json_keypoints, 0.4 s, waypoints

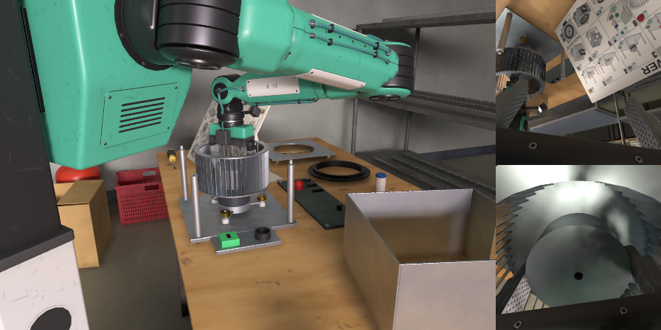R 421 -18 122, -1 -1 -100, 3 -100 1, 100. L 575 337 384, 14 -59 -79, 99 1 16, 110. Base. Camera -330 -603 439, 78 55 -30, 57 -82 -3
{"right": {"points": [422.5, -17.3, 242.1, 419.2, 41.6, 121.6, 422.6, -78.3, 122.6]}, "left": {"points": [558.1, 408.0, 479.0, 638.8, 337.7, 394.4, 510.6, 336.2, 373.1]}, "base": [0.0, 0.0, 0.000]}

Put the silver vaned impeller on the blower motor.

{"right": {"points": [422.5, -17.4, 234.1, 419.3, 37.4, 113.7, 422.5, -74.3, 114.6]}, "left": {"points": [557.9, 408.0, 479.0, 638.7, 337.7, 394.4, 510.5, 336.2, 373.1]}}
